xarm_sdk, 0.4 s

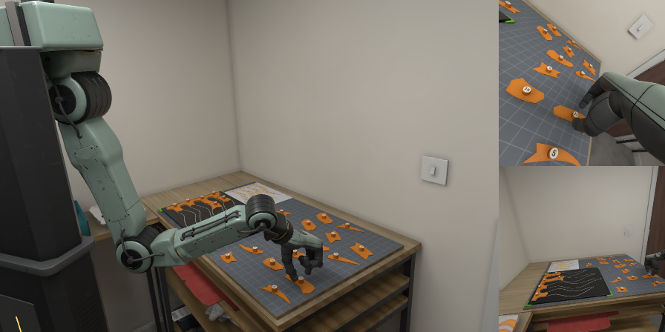R 292 -463 49, 2 -2 -100, 80 -60 3, 14, tips 19 33 149, 20 80 150, 8 52 90, -13 48 79. Base. Camera -531 -688 628, 88 38 -29, 38 -92 -7
arm.set_servo_cartesian([292.5, -462.7, 49.1, 178.5, 0.2, 53.4])
arm.set_gripper_position(104)
arm.move_thumb(19.2, 32.8, 148.6)
arm.move_index(20.2, 79.7, 150.4)
arm.move_middle(7.6, 52.2, 89.7)
arm.move_ring(-13.3, 48.4, 79.4)
base.move(0.0, 0.0, 0.0)

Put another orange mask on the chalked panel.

arm.set_servo_cartesian([294.2, -461.8, 36.4, 178.5, 0.2, 53.4])
arm.set_gripper_position(60)
arm.move_thumb(19.3, 38.6, 148.6)
arm.move_index(20.7, 74.3, 149.8)
arm.move_middle(7.6, 53.2, 89.7)
arm.move_ring(-13.3, 48.4, 79.3)
base.move(0.1, 0.0, 0.0)
